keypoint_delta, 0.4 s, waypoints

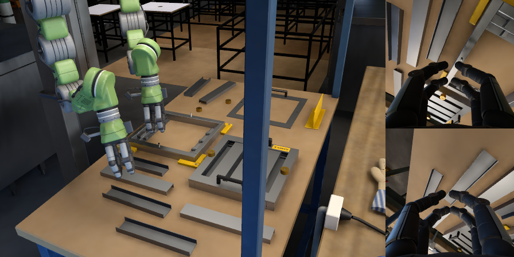R -221 590 814, 20 92 -34, -9 36 93, 5, tips 18 -14 144, 18 6 143, -18 7 143, -18 -7 143. L -152 593 1056, 6 97 -22, 6 21 98, 12, tips 18 17 146, 18 -11 145, -18 -11 145, -18 11 145. Base. Camera 709, -3 49 87, 100 5 0

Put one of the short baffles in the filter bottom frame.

R469510482485493478517495492t500499502i500509504m500508503r500492503 L454521455498500546473511541t500498500i500496501m500496501r500504501 B500501500
